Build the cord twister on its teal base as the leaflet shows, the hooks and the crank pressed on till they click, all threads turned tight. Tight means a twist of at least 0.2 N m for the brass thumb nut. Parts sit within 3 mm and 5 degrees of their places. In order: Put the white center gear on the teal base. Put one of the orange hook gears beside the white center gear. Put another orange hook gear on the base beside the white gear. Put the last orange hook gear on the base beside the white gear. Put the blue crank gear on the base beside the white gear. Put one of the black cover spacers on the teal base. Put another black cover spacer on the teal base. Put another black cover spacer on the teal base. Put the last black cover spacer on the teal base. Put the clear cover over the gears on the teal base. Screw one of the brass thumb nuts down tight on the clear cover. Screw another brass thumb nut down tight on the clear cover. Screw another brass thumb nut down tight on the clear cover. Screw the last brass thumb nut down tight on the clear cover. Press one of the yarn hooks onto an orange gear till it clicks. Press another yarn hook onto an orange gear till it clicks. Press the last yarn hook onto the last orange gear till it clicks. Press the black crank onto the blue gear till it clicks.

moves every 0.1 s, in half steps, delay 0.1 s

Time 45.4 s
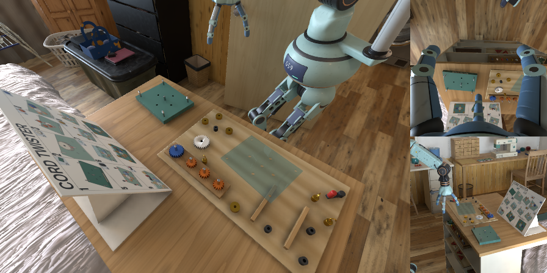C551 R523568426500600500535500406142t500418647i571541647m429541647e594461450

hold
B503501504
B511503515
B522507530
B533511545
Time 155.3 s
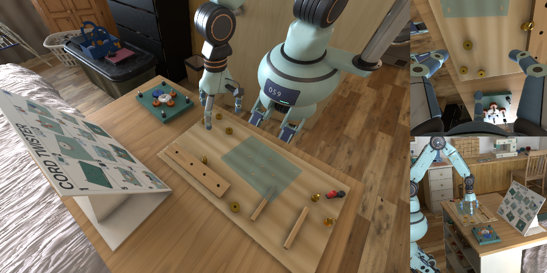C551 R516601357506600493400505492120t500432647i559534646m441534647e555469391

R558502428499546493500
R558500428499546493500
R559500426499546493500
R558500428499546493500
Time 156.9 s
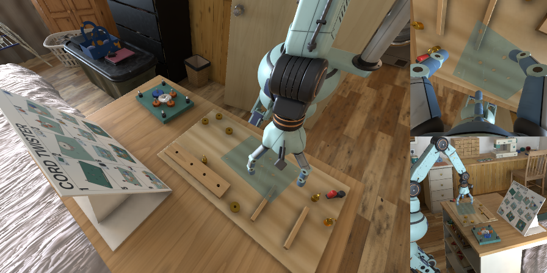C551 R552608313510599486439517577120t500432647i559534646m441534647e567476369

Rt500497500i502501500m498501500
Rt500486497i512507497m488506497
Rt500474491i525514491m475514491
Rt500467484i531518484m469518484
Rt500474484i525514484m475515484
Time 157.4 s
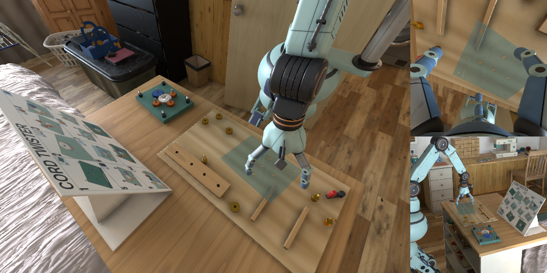C551 R552608313510599486439517577142t500418643i570541644m429541644e567476369

Rt500485489i514508490
hold
hold
hold
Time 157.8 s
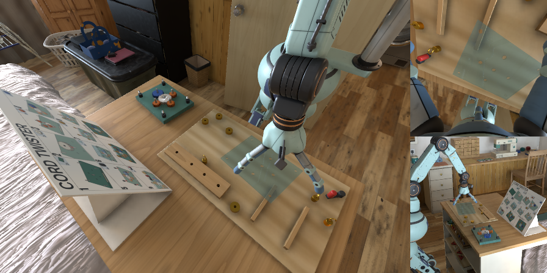C551 R552608313510599486439517577142t500391627i595555629m405555629e567476369

R500510500t500512509i489494508m511493508
R500520500t500505504i494496506m506496506
R500530500498500499500i498499501m503498502
R501536498t500505504i498499500m503498501
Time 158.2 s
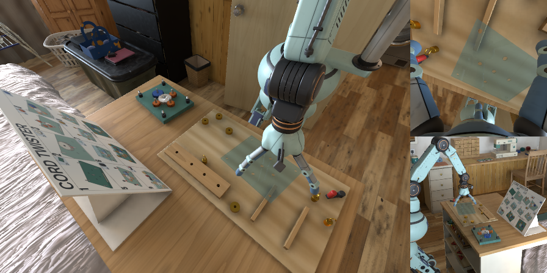C551 R552612313511598486439518577142t500397632i590552634m411551634e565478367

R500534500i499499499m502499500
R498528499i497498501m503498502
R500520500t500503501i497498502m504498502
R500514500t500512506i484491509m517490509
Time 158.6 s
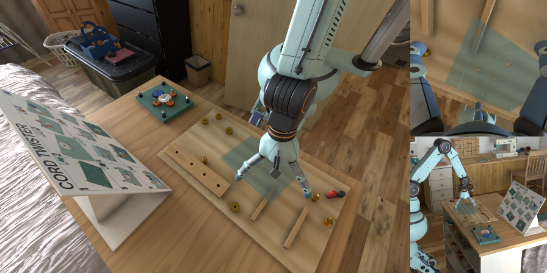C551 R552618313511598486439518577142t500403637i586550635m415549636e564482364

Rt500499500i499500501m501500500
Rt500505502i492496504m507496504
Rt500500501i505503497m493504496
Rt500509506
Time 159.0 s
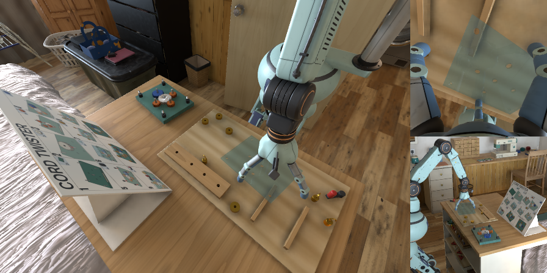C551 R552619313511598486439518577142t500409640i580547639m421546639e563483363

Rt500507506
Rt500509505i502501499
Rt500509502m499501499
Rt500508501m499501499
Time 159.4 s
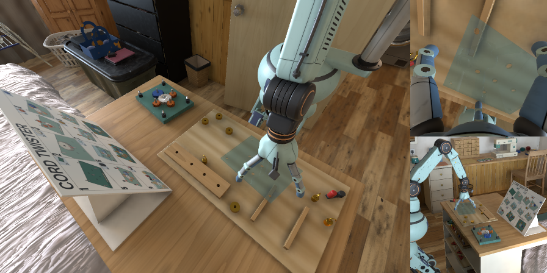C551 R552619313511598486439518577142t500417646i585549636m415549636e563483363

Rt500503500
Rt500499500
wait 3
Rt500493497i495497503m504498503
Rt500502501i484491509m515491509
Rt500501501i492495507m508495507
Ri499499502m507496506
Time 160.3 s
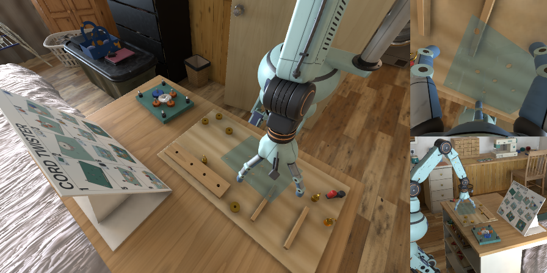C551 R552619313511598486439518577142t500418645i580546639m419547638e563483363

Rt500501500i505504496m496503497
Rt500502500
Rt500503500
Rt500501500i500500501m501500500
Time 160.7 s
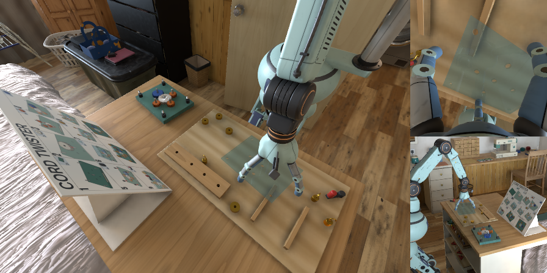C551 R552619313511598486439518577142t500422647i582548638m418547638e564483363

Rt500503501i485491508m515491508
Rt500494500i497498503m502499503
Rt500500499i494496505m498501500
Rt500501499i502502499m496504497
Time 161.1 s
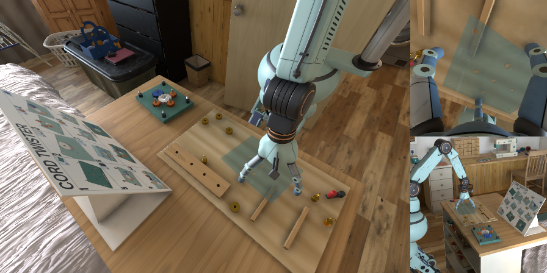C551 R552619313511598486439518577142t500421647i580545641m420545640e563483363

Rt500504499
Rt500502500
hold
Rt500499500
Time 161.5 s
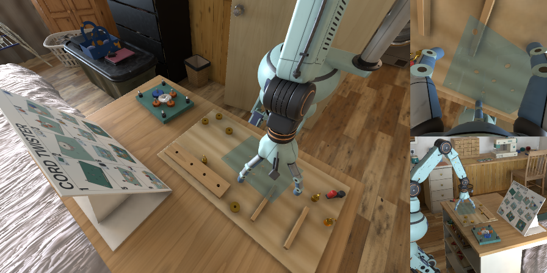C551 R552619313511598486439518577142t500424646i581546640m417548638e564483363

Rt500499500
Rt500497500i497499501m502499501
Rt500501502i483490508m516491508
Rt500493499i496498503m504497503
Rt500501500i502502499m497501499
Rt500503499m497503498
hold
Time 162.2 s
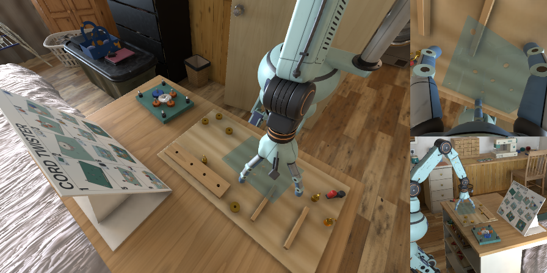C551 R552619313511598486439518577142t500422647i579545641m418546639e564483363

Ri501501499
Rt500501500
Rt500497501i491494505m509495505
Rt500508504i475486510m524486511
Rt500498500i499500501m504498504
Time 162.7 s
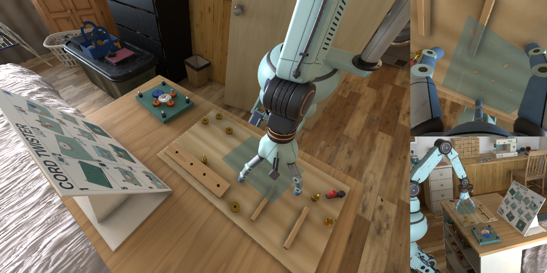C551 R552619313511598486439518577142t500425648i577542643m420544641e563483363

Rt500500498i502503498m498503498
Rt500498498
Rm499503498
Rt500507500
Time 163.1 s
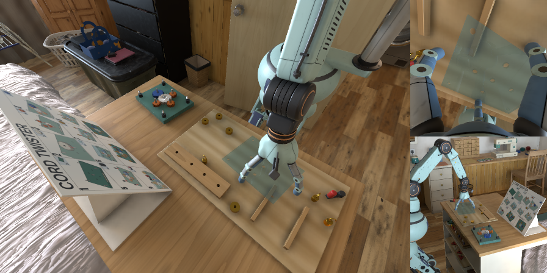C551 R552619313511598486439518577142t500426647i579545641m418546639e564483363

Rt500507500i501501500
Rt500506500i501501499
Rt500503500
hold
Rt500501500
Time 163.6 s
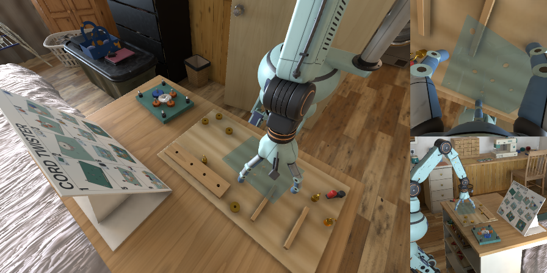C551 R552619313511598486439518577142t500434647i580546640m418547639e563483363

Rt500498501i494497503m507496504
Rt500508503i479488509m522487510
Rt500501499i493496505m501500501
Rt500501499i504504498m498503499
Rt500499501i490497504m512496505
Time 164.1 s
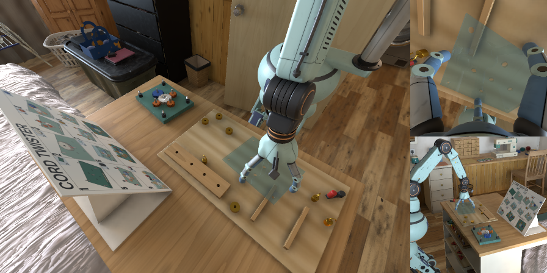C551 R552619313511598486439518577142t500435647i579544642m419545640e564483363

Rt500512503i473486508m528485510
Rt500524502i459478509m542477510
Rt500523500
Rm540481509
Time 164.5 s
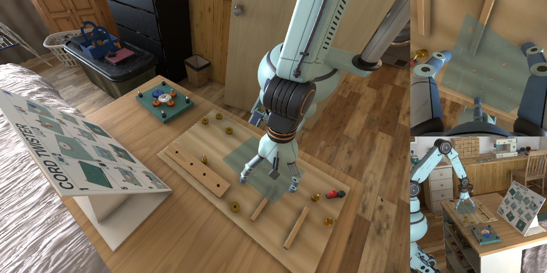C551 R552619313511598486439518577141t500438650i577539643m422540642e564483364

Ri460484507m541484508
Ri460485507
R500504500
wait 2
R500500500i459486507m542485508
R500494500
R500484500
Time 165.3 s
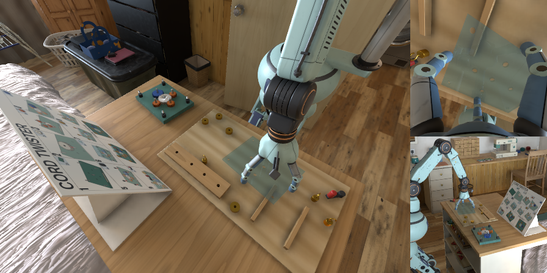C551 R552619313511598486439518577140t500440650i576539643m422541642e564482364

R500472500
R499454502
R493438506i458487507m542485508
R468442529
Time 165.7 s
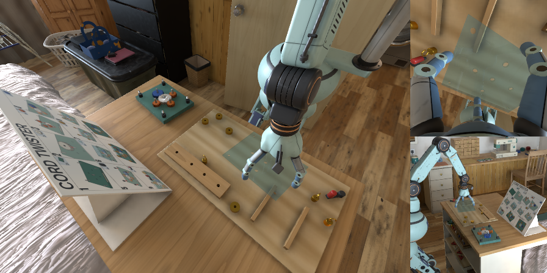C551 R552609313511598485439518577140t500440650i576539643m422541642e566476369

R442454557502500501500
R423472574504498502500
R413486580t500518500i457486507m543485508
R409496585504498502500
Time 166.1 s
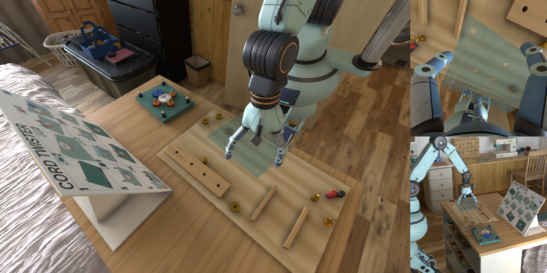C551 R536602328510599486438517577140t500440650i576540643m422541642e562471379

R408500587504496502500
R409500585503496504500
R409500585505498504500
R409500585505498504500
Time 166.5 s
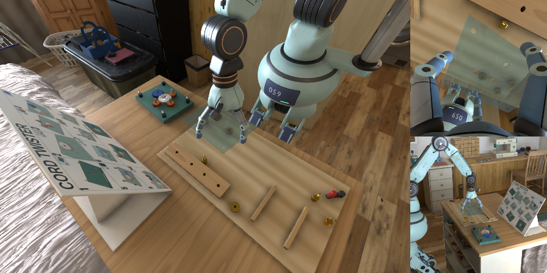C551 R516602346510599488436515576140t500440650i576540643m422541642e553472387

R408500587505498503500t500517500i456487507m544486508
R407500589505498503500
R409500585505498504500
R409500585503496504500t500516500i457488507m543487508
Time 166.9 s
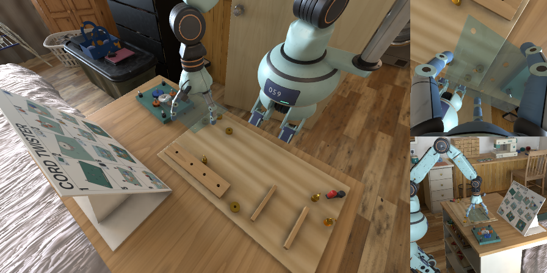C551 R495602365508599490435513575140t500440650i576540643m422541642e544475394

R411500584503496504500
R415502581505498503500i456488507
R420504575
R432506563503498504500
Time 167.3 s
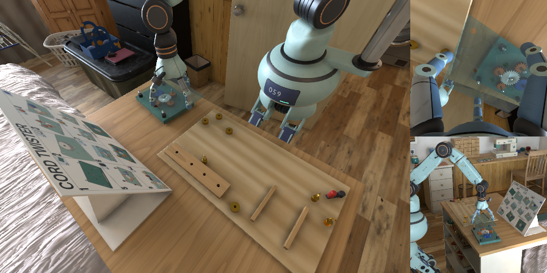C551 R477602383508599492433511574140t500440650i576540643m422541642e534480401

R448510548t500515500m544488508
R468514531i457489507
R482516516
R493510506
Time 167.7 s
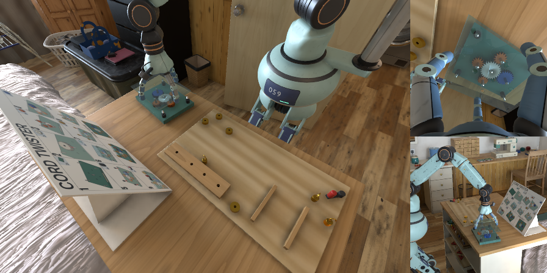C551 R469605390507599492433510573140t500440650i576540643m422541642e529484404

Ri456489507
R500500500502500501500t500514500
hold
hold
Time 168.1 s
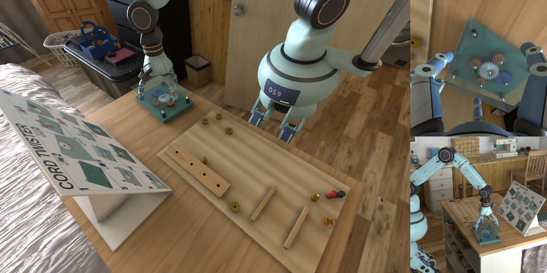C551 R468606390507600493433510573140t500440650i576540643m422541642e528485404

R502498501i456490507m544488508
R505498503
R508500506501502503500t500513500
R508502506
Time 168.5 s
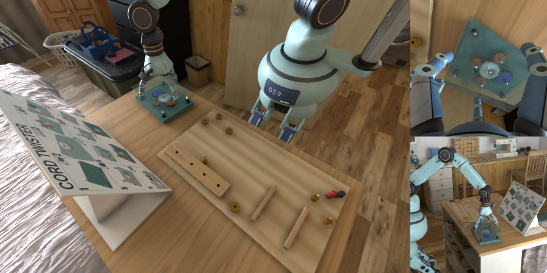C551 R469606391506600493433509574140t500440650i576540643m422541642e529484404

R505504504m545489508
R502508501
R500510500i455490507
R500510500t500512500
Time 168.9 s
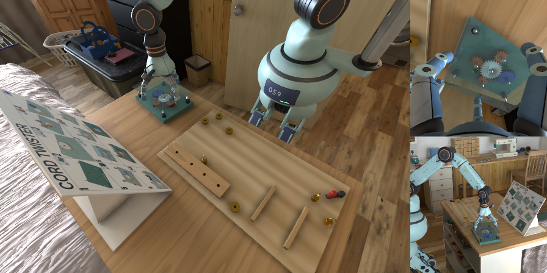C551 R470608391505600493433509574140t500441650i576541643m422542642e529485404

R500510500
R500510500
R500508500
R500508500
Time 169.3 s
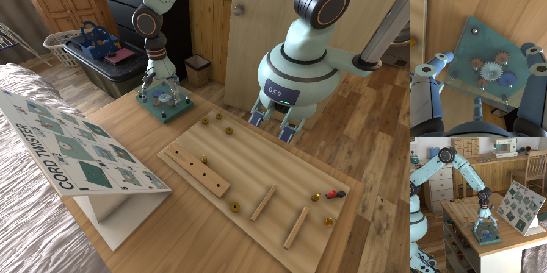C551 R470610391506600493433509574140t500441650i576541643m422542642e528486404

R500510500t500511500i455491507
R500510500
R500510500m545489508
R500510500
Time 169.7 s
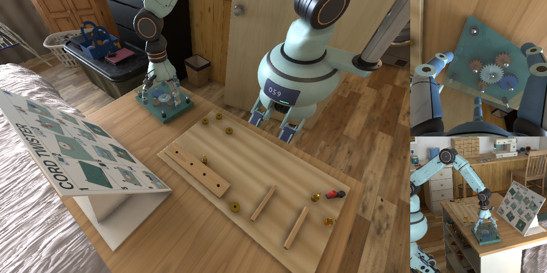C551 R470612391506600493433509574140t500441650i576541643m422542642e527487404

R500510500
R500508500t500510500i454491507
R500508500m546490508
R500510500
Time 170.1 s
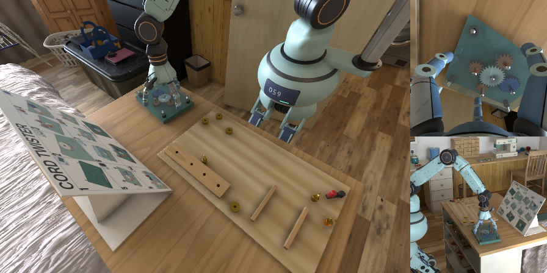C551 R470614391506600493433509574140t500441650i576541643m422542642e526488404

R500510500
R500510500
hold
R500500500500500500500t500509500
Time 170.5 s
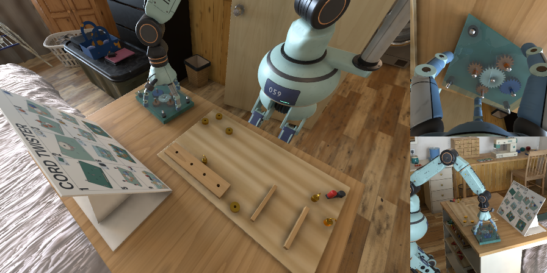C551 R470615391505600493433508574140t500441650i576541643m422542642e525489403

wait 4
Rm547490507
Rt500507500i462490507m538489508
R500502500501500498500t500503500i487496505m513496505
R500500500t500499500i501501499m499500499
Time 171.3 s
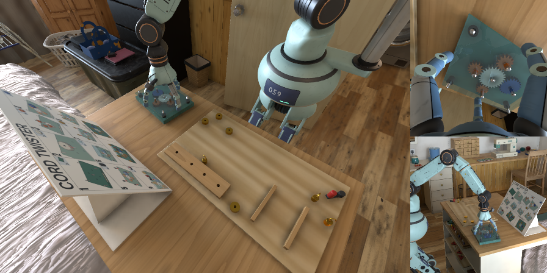C551 R470615391505600493433508574141t500440649i576541643m422542642e525489403

Rt500497501i502502498m498502498
Rt500495501i503503497m496503497
R500492500t500473491i514510489m486510489
R500482500t500469488i515511488m486510489
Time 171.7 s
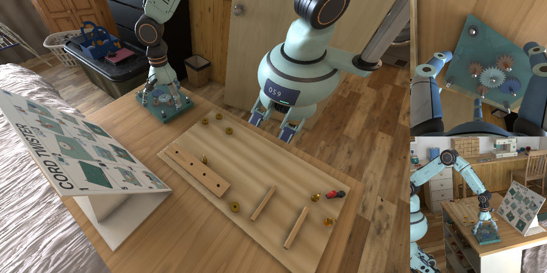C551 R470615391506600494433509574142t500435650i580544640m418545639e526489403

R502470501t500475489i508506494m494506495
R502458501t500488494i498500501m503500502
R500454500506500505500t500495497i494497504m507497505
R501454498512500512500
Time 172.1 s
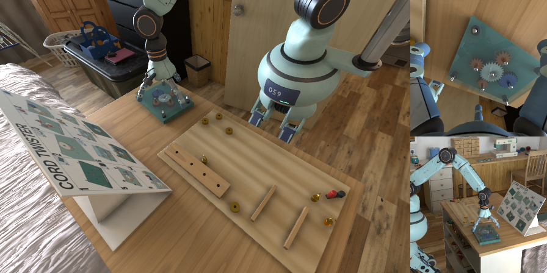C551 R470609391506600494433509574142t500405638i590551633m409552632e528486404

R502462496511500510500t500499499i497499502
R501474498
R499488502t500499500
hold
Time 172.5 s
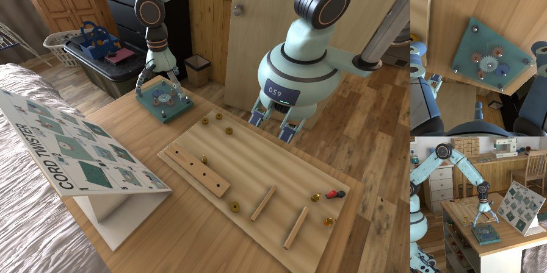C551 R470601391500600500433500574142t500403636i585549636m415549636e534480403

hold
hold
hold
Rt500502502i498499502m502499502
Rt500507505i494496505m506496505
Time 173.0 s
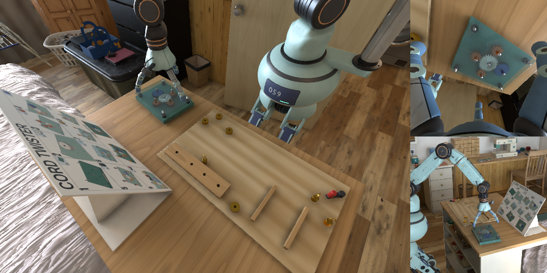C551 R470600392500600500433500574142t500402637i584549636m415549637e534480403

Rt500512508i490494508m511494508
Rt500513507i489493508m512493508
Rt500509505i491495506m509495506
hold
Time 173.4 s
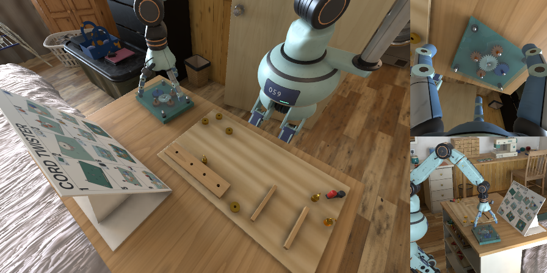C551 R470600392500600500433500574142t500416645i573542645m427542645e534480403

hold
hold
R504500497500494500500t500505500i495497500m505497500
R507500494500488500500t500512500i489494500m511494500
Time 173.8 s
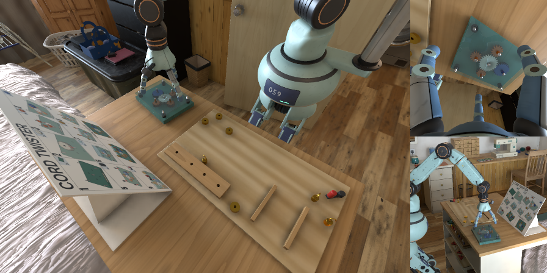C551 R470600391500600500432500573142t500419647i570540647m430540647e534480403

R510500494500484500500t500511500i490494500
R512500493500482500500t500509500i490494500m509495500
R517500488500478500500t500506500i490494500m509494500
R520500485500476500500t500505500i490494500m510494500
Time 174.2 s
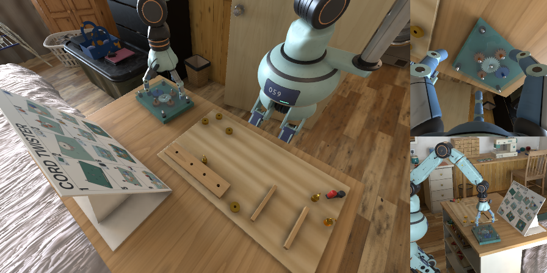C551 R473600390499600500422500563115t500433647i556532647m443533647e536478402

R522500486500476500500t500506500i490494500m509495500
R519500487500476500500t500507500i490494500m510495500
R520500485501476498500t500508500i490494500m510494500
R523502484501476498500t500508500i490494500m510494500
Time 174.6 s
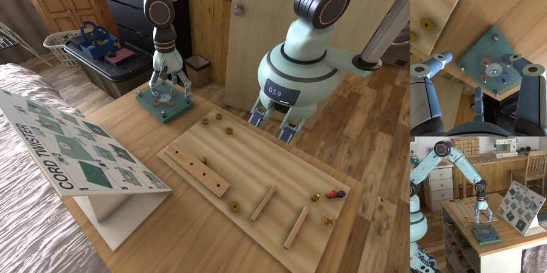C551 R477600387499600500413499549094t500440647i545526647m454527647e538477401

R522500486500476500500t500509500i490494500m510494500
R522500486500476500500t500509500i489494500m510494500
R520500485500476500500t500508500i489494500m511494500
R520500485500476500500t500511500i489494500m511494500
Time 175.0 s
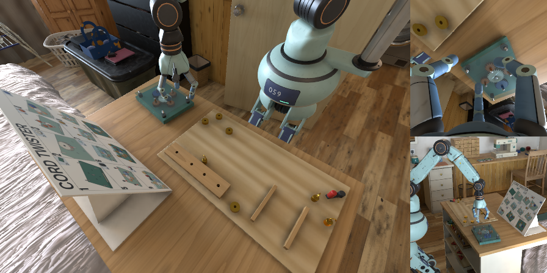C551 R482600384500600500405500532068t500451647i533519647m466520647e540475399

R522500486500476500500t500512500i495497500m510494500
R522500486500476500500t500512500i495497500m505497500
R520500485500476500500t500513500m504498500
R520500485500476500500t500503499i495497498m505497498
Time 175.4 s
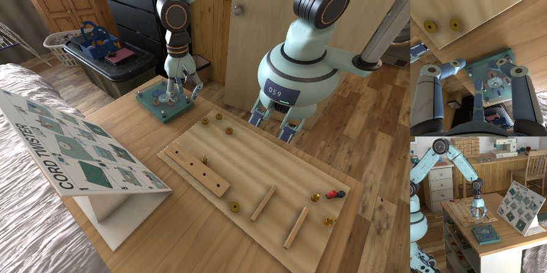C551 R486600381499600500401499514045t500465647i525514647m476514647e543474398

R522502486501476498500t500511496i484491493m516491493
R522502486501476498500t500505498i495497498m505497498
R520500485498476499500t500514496i487493494m513493494
R520500485498476499500t500499503i508505504m491505504
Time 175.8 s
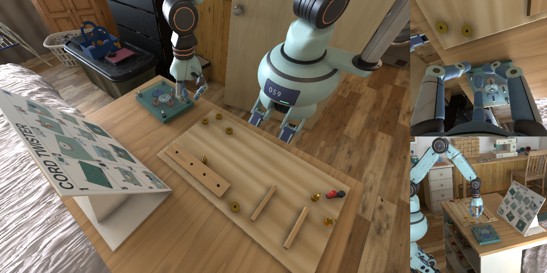C551 R491601377500600500400500496022t500475644i514508643m486508643e545473397

R520502485500476500500t500497503m491505504
R522504486500474500500
R522504486500476500500
R520504485500476500500
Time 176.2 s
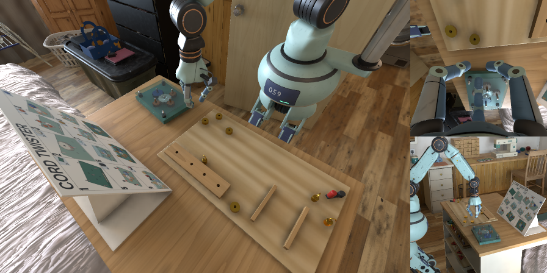C551 R496601374500600500403500475034t500474647i521513647m478513647e548471395

R519506487500476500500
R521508488500476500500
R519510487500476500500
R518510486500476500500
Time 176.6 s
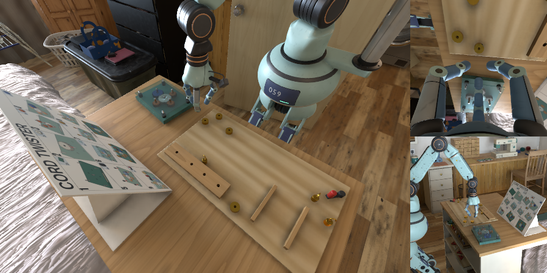C551 R501603371500600500410500457035t500474647i522513647m478513647e549471394

R517514488500476500500
R516516490500476500500
R512518493500478500500
R509520495500480500500
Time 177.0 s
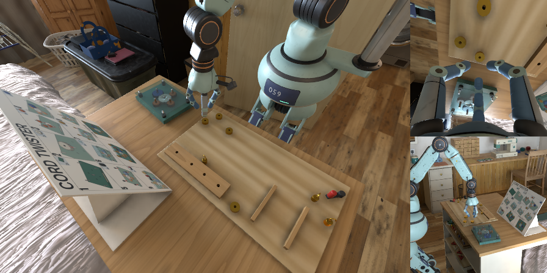C551 R504606369499600500419499442035t500474647i522513647m478513647e549472392

R504518495501482498500
R501514498500486500500
R500510500
R502508501
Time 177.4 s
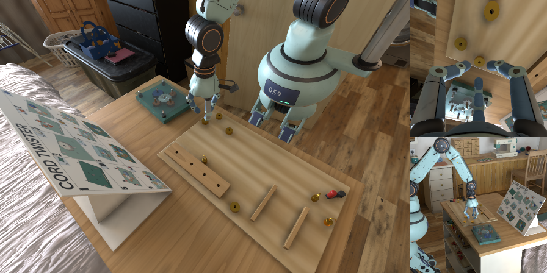C551 R505609369500600500425500434035t500474647i522513647m478513647e548474391

hold
hold
hold
R499512497500494500500
R497526496500490500500
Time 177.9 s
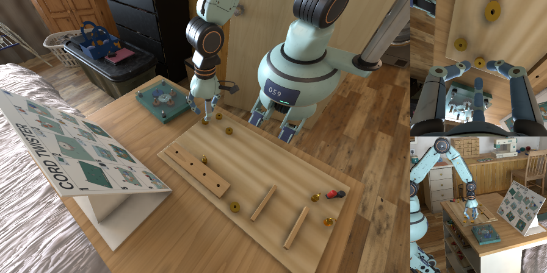C551 R505610369500600500425500434035t500474647i522513647m478513647e547474390

R497536496500492500500
R499538497
R498532499
R500520500
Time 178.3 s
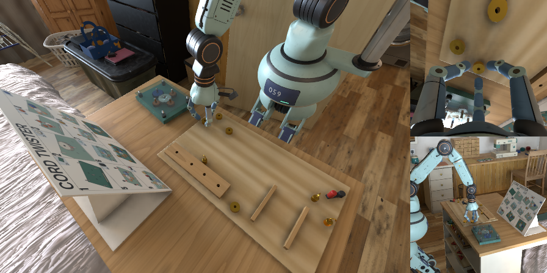C551 R505618368500600500428500430035t500474647i522513647m478513647e542480387

R500510500
R500504500
Ri501500500
Rt500499500
hold
R500500500
R500498500t500504500i496498500m504498500
Rt500505500
